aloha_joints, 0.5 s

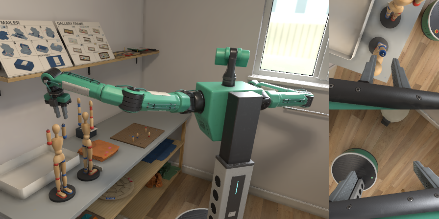R joints 23 86 -21 123 -92 94 -146, 419 -456 280, 0 0 -100, 0 -100 0, 110. L joints 67 124 -65 58 111 -101 -90, 74 901 449, 18 -11 -98, -51 -86 0, 29. Torso joints 701. Base. Camera -1159 783 927, 89 -30 -34, -30 -95 6
[1.162, 2.161, -1.138, 1.017, 1.931, -1.766, -1.572, 0.27, 0.409, 1.495, -0.374, 2.141, -1.609, 1.640, -2.544, 1.00, 0.701, 0.000, 0.000, 0.000]

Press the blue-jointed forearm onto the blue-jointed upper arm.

[0.916, 2.297, -0.918, 1.303, 1.986, -1.783, -1.312, 0.27, 0.411, 1.494, -0.373, 2.141, -1.608, 1.642, -2.544, 1.00, 0.700, 0.000, 0.000, 0.000]
